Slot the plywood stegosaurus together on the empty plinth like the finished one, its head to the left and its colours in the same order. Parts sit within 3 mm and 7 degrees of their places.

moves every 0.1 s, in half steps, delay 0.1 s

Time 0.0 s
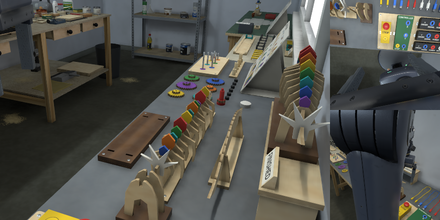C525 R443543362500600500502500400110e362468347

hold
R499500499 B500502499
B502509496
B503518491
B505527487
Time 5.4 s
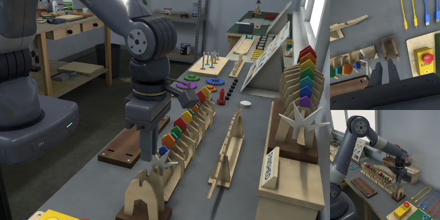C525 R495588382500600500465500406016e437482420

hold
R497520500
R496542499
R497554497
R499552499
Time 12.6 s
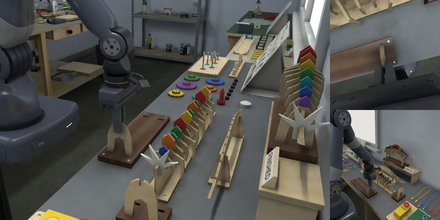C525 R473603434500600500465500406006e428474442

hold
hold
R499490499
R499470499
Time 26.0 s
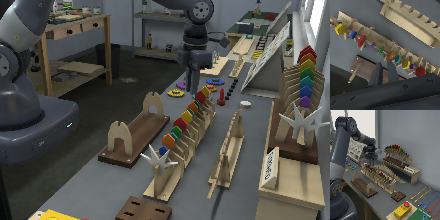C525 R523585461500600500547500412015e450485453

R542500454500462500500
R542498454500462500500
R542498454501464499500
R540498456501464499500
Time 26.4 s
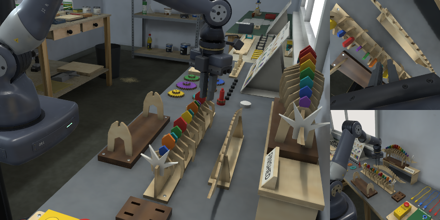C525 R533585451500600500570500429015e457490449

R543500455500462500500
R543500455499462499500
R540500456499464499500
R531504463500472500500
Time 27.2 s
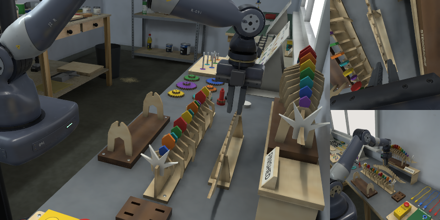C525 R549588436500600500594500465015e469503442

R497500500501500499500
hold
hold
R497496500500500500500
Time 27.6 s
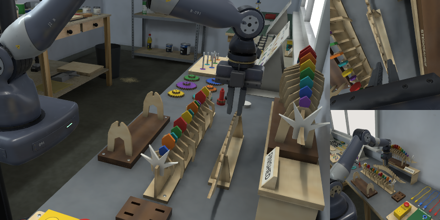C525 R549588436501600500594500465015e468502442

hold
hold
hold
hold
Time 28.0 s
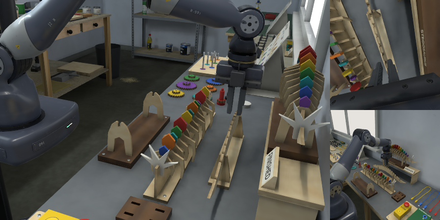C525 R549588436500600500594500465015e468502442

hold
hold
R499514499
R497530497
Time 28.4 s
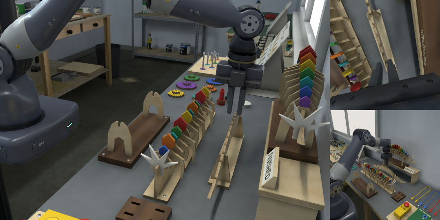C525 R549588436500600500594500465015e468502442

R497538497
R496540499
R496534499
R497522500
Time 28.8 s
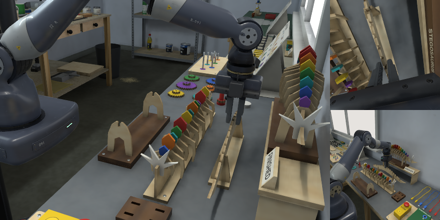C525 R549596436500600500594500465015e470505441

hold
hold
R499498499500500500485
hold
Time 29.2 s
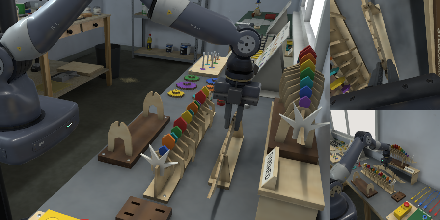C525 R548599436500600500594500465015e471506441

hold
hold
hold
hold
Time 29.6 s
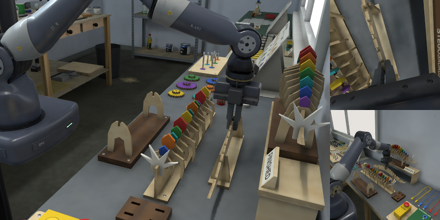C525 R549599436500600500594500465006e471506441

hold
hold
R497478500
R497452500
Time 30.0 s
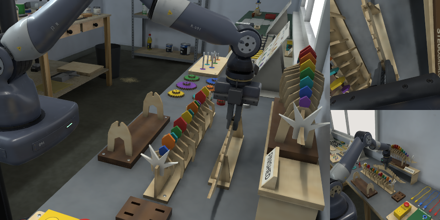C525 R549599436500600500594500465006e471506441

R496424499
R493408499
R473410508
R448426518
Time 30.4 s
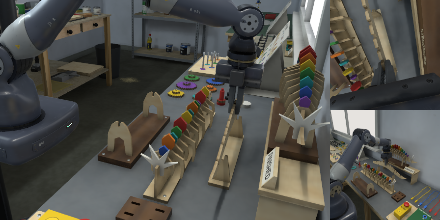C525 R548585436500600500594500465006e467501442

R423450528
R408472533
R403486536
R403494536
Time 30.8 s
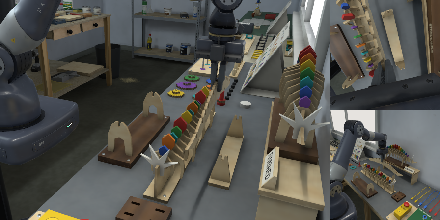C525 R533574441501600500594499465006e453487445

R400496536
R400498536
R400498536
R403498536
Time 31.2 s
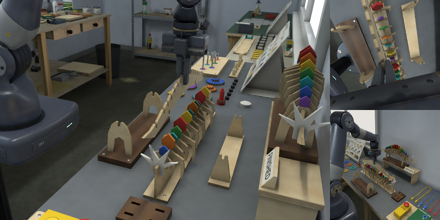C525 R512573449501600500594499465006e436477448

R403500536
R404506534
R419522529
R441538520
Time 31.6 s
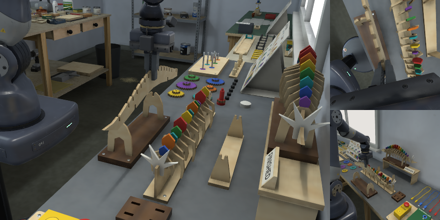C525 R491574457501600500594499465006e419471450

R469542510
R492536503
R500520500
hold
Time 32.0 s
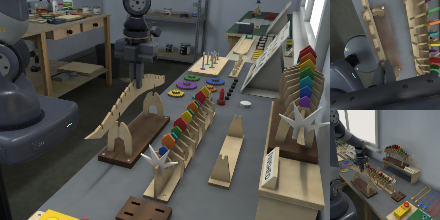C525 R483582460500600500594500465006e418471450

hold
hold
R499504499
R500510500501498499500
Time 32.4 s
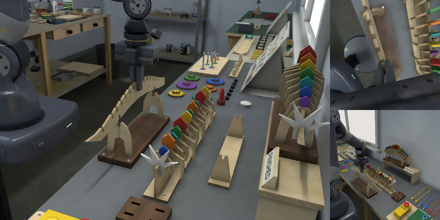C525 R483583460500600500594500465006e418471450

R500514500
R499514499
R499516499
R499518499
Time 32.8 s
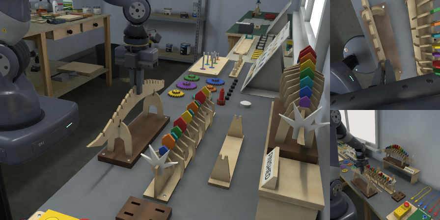C525 R483587460501600500594500466006e420471451

R499518499
R499516499
R499514499
R499512499
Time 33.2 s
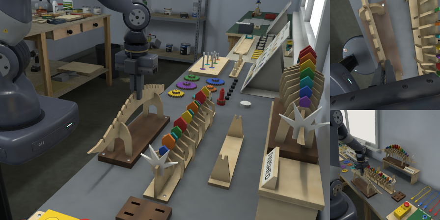C525 R483591460501600501594500465006e423472451

R500506500
hold
R499500499
R499500499503500500500
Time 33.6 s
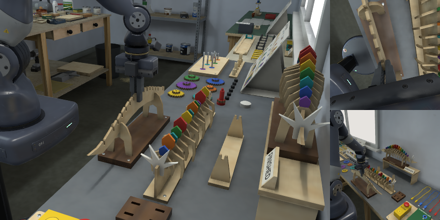C525 R483592460501600500594499465006e425472451

hold
hold
R499500499501500499510
R499500499501500499509
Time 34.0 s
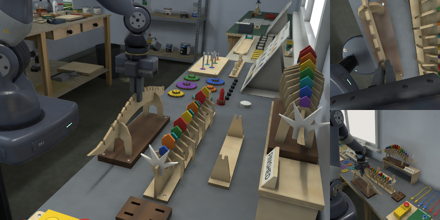C525 R483592460500600500594500465006e425473451

hold
hold
R500496500
R499476499
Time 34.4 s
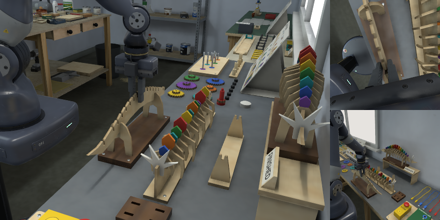C525 R483592460501600501594500465015e424472451

R499454499
R499434499
R503426500500502500500
R514444502500514500500
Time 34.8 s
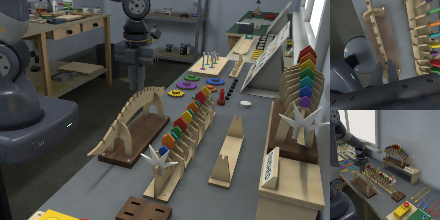C525 R483581460501600501594499465015e418471450

R527472506499524501500
R536494508500532503500
R537504510501536501500
R536508508500538500500
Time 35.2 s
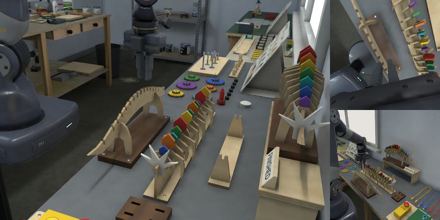C525 R489576462500600501585500448015e418471450

R536510508500538500500
R536512508500536500500
R537512510501538499500
R536510508500538497500
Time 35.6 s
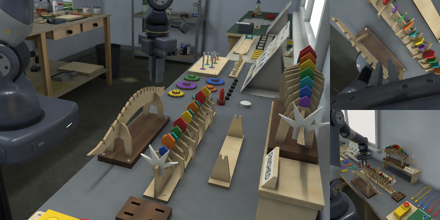C525 R497578464500600501567501426015e426473452

R534510510499536499500
R534512510500536500500
R536512508500536500500
R536510508500538500500
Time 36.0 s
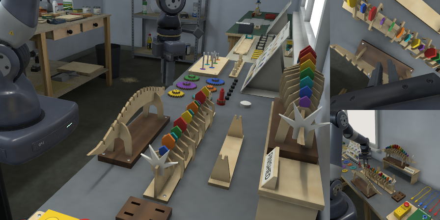C525 R506581466500600500543500410015e434476454

R534510510501538499500
R533510508501536499500
R536510508500536500500
R536512508500538500500
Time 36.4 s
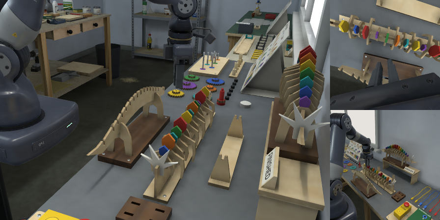C525 R513583469500600500516500401015e441480455

R536512508500538500500
R534510507500536500500
R536510508501536499500
R536510508501538499500
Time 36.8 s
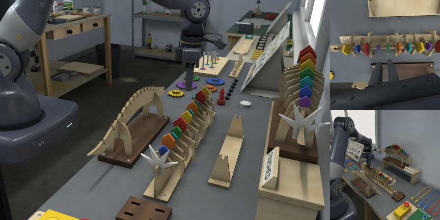C525 R522586471500600500487500401015e449485457

R531512507500536500500
R522518506500524500500
R513522504500510500500
R504516501500504500500
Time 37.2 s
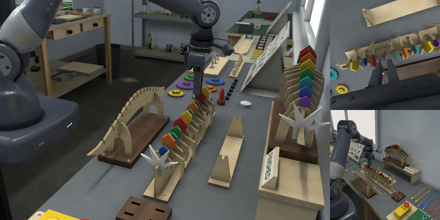C525 R528590473500600500466500406015e455490458

hold
R497498497
hold
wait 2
R499510499
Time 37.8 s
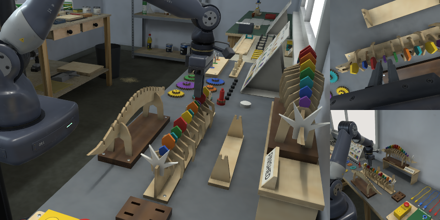C525 R529591473500600500465500406015e457491458

R499522499
R499530499
R499530499
R499524499
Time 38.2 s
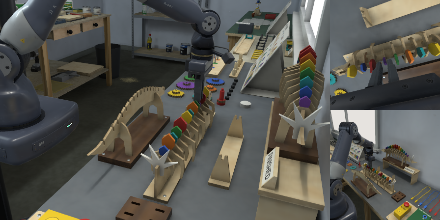C525 R529595473500600500465500406015e458493459

R497516500
R497506500
hold
hold
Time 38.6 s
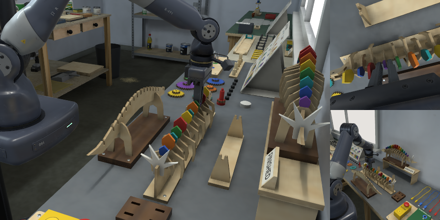C525 R529600473500600500465500406015e460494459

R497498497500500497485
hold
R499498499500500500500
R499498499
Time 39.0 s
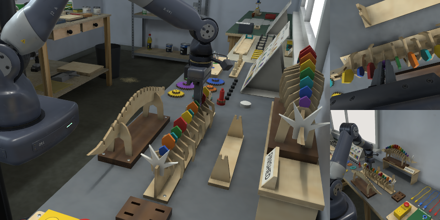C525 R529600473501600500465500406005e460494459

hold
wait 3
R499478499
R499454499
R497430500
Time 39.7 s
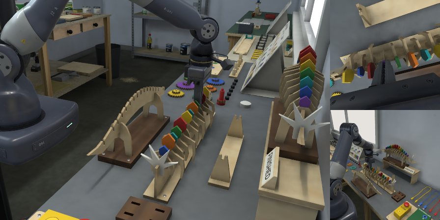C525 R529598473500600500465500406005e459493459

R492418503
R473422518
R451436536
R433448553
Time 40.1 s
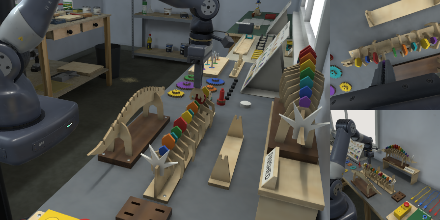C525 R527582475501600500465500406005e452487459

R425460559
R422466562
R421468560
R425484559
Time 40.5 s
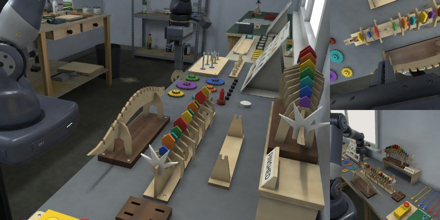C525 R511573487501600500465500406005e438479462

R434506551
R456536533
R479558514
R494556503
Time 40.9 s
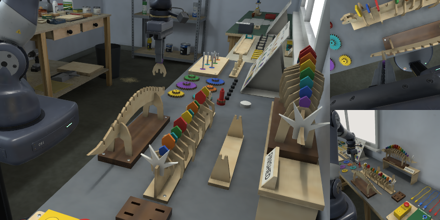C525 R497574498501600500465500406005e431476464

R499542499
R499520499
hold
hold
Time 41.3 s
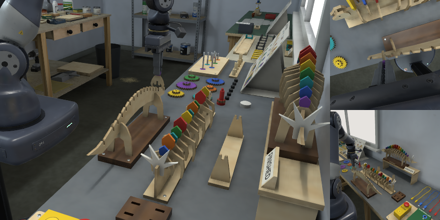C525 R497584499500600500465500406005e434478466

hold
R500504497
R500510497
R499518499
R499522499
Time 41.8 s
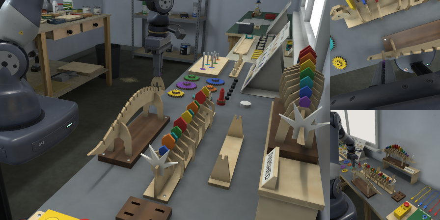C525 R497585499500600500465500406005e435479467

R500524500
R499524499
R499522499
R499516499
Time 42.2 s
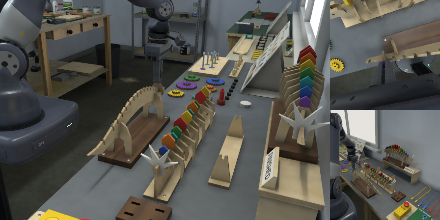C525 R497590499500600500465500406005e438480468

R499508499
hold
hold
R499498499500500500510
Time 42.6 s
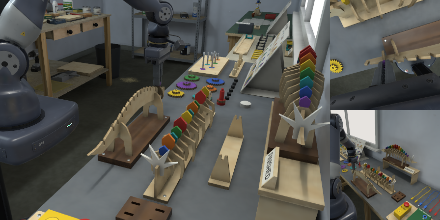C525 R497593499500600500465500406005e439481468

hold
hold
hold
R500496497
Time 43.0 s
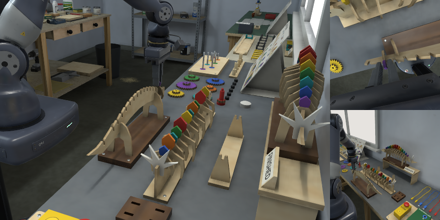C525 R497593499500600500465500406015e439481468

R500480497
R499460499
R499444499
R506440497
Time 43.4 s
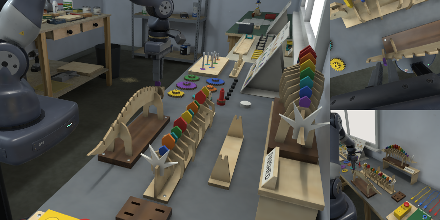C525 R497587499500600500465500406015e437480467

R529456489
R553484481
R575506474
R588516469
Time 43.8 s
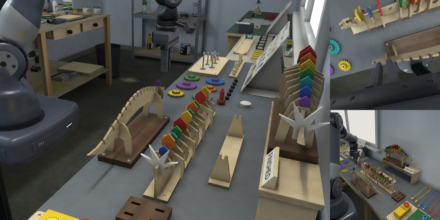C525 R505580496500600500465500406015e437479466

R590522466
R588522469
R584520471
R570520474
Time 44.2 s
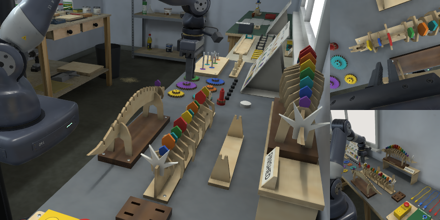C525 R526585490500600500465500406015e451488466

R543522482
R518522492
R504512498
R499502499
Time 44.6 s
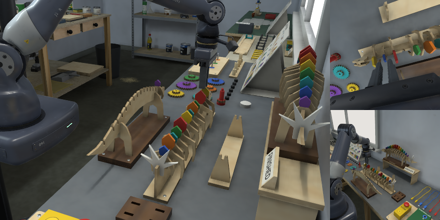C525 R534590487500600500465500406015e460496465

hold
hold
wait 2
R497512500
R499526499
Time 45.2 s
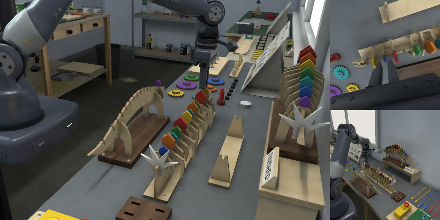C525 R534590487500600500465500406015e460496465

R499536499
R499536499
R497528500
R499518499
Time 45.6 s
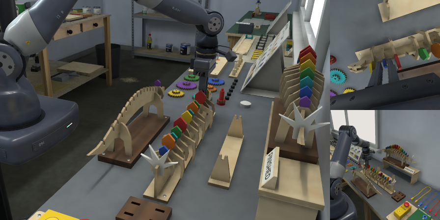C525 R534598487500600500465500406015e463498466

hold
hold
R497498500500500500485
hold
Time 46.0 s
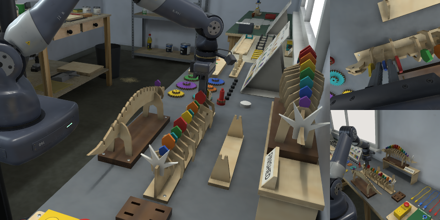C525 R534600487500600500465500406015e463499466

hold
hold
hold
hold
R499480499
